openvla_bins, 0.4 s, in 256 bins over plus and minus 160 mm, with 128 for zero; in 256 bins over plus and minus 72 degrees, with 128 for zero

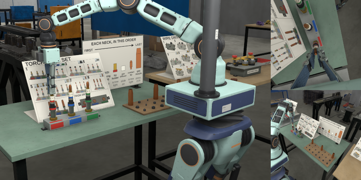R -364 -4 1495, -1 96 27, 56 23 -79, 11. Base. Camera 586, 0 -96 -28

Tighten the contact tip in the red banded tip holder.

128 128 127 128 209 151 0 128 128 128
